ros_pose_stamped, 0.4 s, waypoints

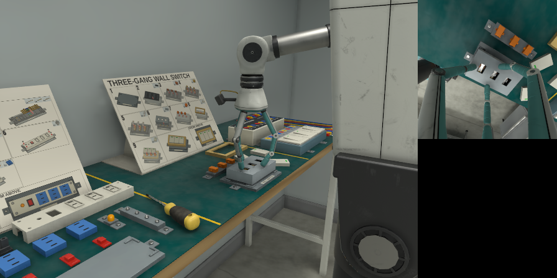R 390 -397 56, 0 -1 -100, 1 -100 1, 62, tips 0 -37 200, 32 19 200, -33 18 200. Base. Camera -28 354 359, 57 -77 -27, -80 -59 1
pose: {position: {x: 0.3896, y: -0.3974, z: 0.0561}, orientation: {x: 1.000, y: 0.004, z: 0.000, w: 0.003}}
gripper: {position: 0.0618}
thumb: {thumb_x: 0.0000, thumb_y: -0.0371, thumb_z: 0.1996}
index: {index_x: 0.0322, index_y: 0.0187, index_z: 0.1997}
middle: {middle_x: -0.0328, middle_y: 0.0185, middle_z: 0.1998}
base: {forward: 0.0000, left: 0.0000, turn_left: 0.000}

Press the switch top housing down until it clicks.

pose: {position: {x: 0.3899, y: -0.3984, z: 0.0535}, orientation: {x: 1.000, y: 0.004, z: 0.000, w: 0.003}}
gripper: {position: 0.0617}
thumb: {thumb_x: 0.0000, thumb_y: -0.0378, thumb_z: 0.1998}
index: {index_x: 0.0323, index_y: 0.0188, index_z: 0.1998}
middle: {middle_x: -0.0327, middle_y: 0.0183, middle_z: 0.1999}
base: {forward: 0.0000, left: -0.0001, turn_left: 0.000}
